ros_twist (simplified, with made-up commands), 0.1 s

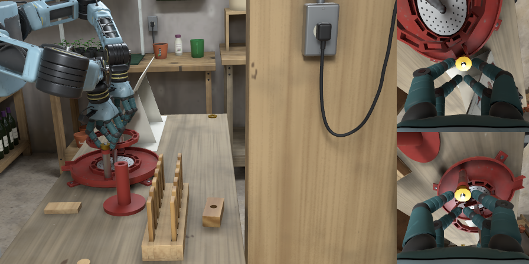R 347 -83 137, 11 15 -98, -81 59 0, 29, tips 17 -23 130, 19 22 131, -19 8 131, -19 -10 131. L 393 126 134, 0 0 -100, -76 65 0, 28, tips 19 23 130, 19 -21 131, -19 -8 132, -19 9 131. Base. Camera 386 -1365 596, 16 93 -33, 98 -18 -3

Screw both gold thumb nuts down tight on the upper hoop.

right_twist: {linear: {x: 0.000, y: 0.000, z: 0.000}, angular: {x: 0.00, y: 0.00, z: 0.00}}
right_gripper: {position: 0.044}
right_thumb: {thumb_x: 0.001, thumb_y: 0.020, thumb_z: 0.001}
right_index: {index_x: 0.000, index_y: -0.010, index_z: 0.000}
right_middle: {middle_x: 0.000, middle_y: 0.000, middle_z: 0.000}
right_ring: {ring_x: 0.000, ring_y: 0.000, ring_z: 0.000}
left_twist: {linear: {x: 0.000, y: 0.000, z: 0.000}, angular: {x: 0.00, y: 0.00, z: 0.00}}
left_gripper: {position: 0.047}
left_thumb: {thumb_x: 0.000, thumb_y: 0.000, thumb_z: 0.000}
left_index: {index_x: 0.000, index_y: 0.019, index_z: 0.000}
left_middle: {middle_x: 0.000, middle_y: 0.000, middle_z: 0.000}
left_ring: {ring_x: 0.000, ring_y: 0.000, ring_z: 0.000}
cmd_vel: {linear: {x: 0.000, y: 0.000}, angular: {z: 0.00}}
